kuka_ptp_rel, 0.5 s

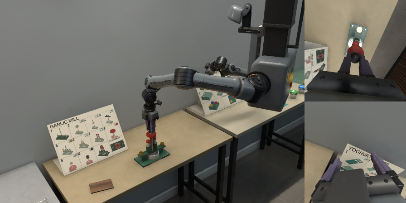R joints 20 49 -28 134 23 -100 3, 514 -337 1140, 71 -40 -58, -3 -84 54, 94. L joints 112 38 -132 82 -64 21 -158, 563 342 1019, -1 0 -100, -94 33 1, 26. Torso joints 479. Base. Camera -252 1641 1919, 47 -77 -43, -86 -51 -4

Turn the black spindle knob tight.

R: PTP_REL {A1 -0.05, A2 0.04, A3 -0.01, A4 0.03, A5 0.01, A6 0.02, A7 0.03}
L: PTP_REL {A1 -0.89, A2 0.95, A3 1.61, A4 0.37, A5 -0.56, A6 -1.46, A7 7.20}
L: GRIP(41.3)
